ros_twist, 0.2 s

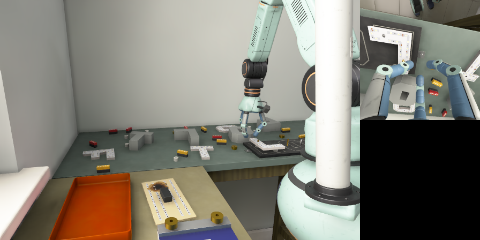R 309 -178 75, 0 1 -100, 80 60 1, 33, tips 0 -24 146, 21 12 147, -21 12 147. Base. Camera -205 687 381, 70 -66 -25, -69 -73 0

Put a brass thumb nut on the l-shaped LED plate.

twist: {linear: {x: 0.077, y: 0.048, z: -0.008}, angular: {x: -0.02, y: -0.01, z: 1.32}}
gripper: {position: 0.033}
thumb: {thumb_x: 0.000, thumb_y: 0.000, thumb_z: 0.000}
index: {index_x: 0.000, index_y: 0.000, index_z: 0.000}
middle: {middle_x: 0.000, middle_y: 0.000, middle_z: 0.000}
cmd_vel: {linear: {x: 0.000, y: 0.000}, angular: {z: 0.00}}
